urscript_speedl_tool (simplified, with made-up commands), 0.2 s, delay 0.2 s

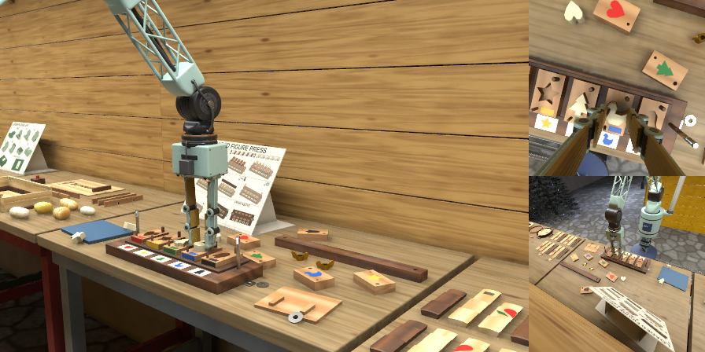R -162 380 1273, 0 100 0, 83 0 -56, 40. Base. Camera 1306, 0 17 98, 100 1 0

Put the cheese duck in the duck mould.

speedl(in_tool([0.000, 0.000, 0.005, 0.00, 0.00, 0.00]), a=5)
rq_move(200)
set_base([0.000, 0.000, 0.00])
